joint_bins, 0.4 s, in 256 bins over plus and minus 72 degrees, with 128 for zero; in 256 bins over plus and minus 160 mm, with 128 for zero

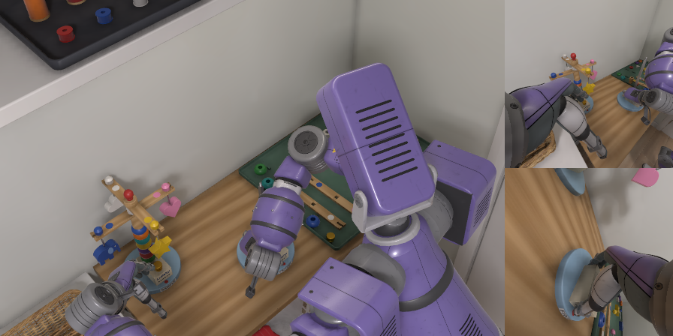R joints 109 -2 -117 102 58 -110 103, 406 -16 36, -8 -59 -80, 99 -13 0, 81, tips 15 1 124, 23 96 125, 5 96 126, -11 43 55. L joints 102 86 -67 98 127 -73 -9, 422 323 267, -25 -43 -87, -87 50 0, 96, tips 15 12 123, 21 -106 124, 4 -106 125, -13 -107 122. Torso joints 458. Base. Camera -219 680 1344, 47 -50 -72, -77 -63 -6

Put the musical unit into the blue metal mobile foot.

130 130 126 135 123 131 125 176 128 128 128 128 128 128 128 128 128 128 128 128 128 128 128 128 128 128 128 255 128 128 128 128 128 128 128 128 128 128 128 128 128 128 128 128
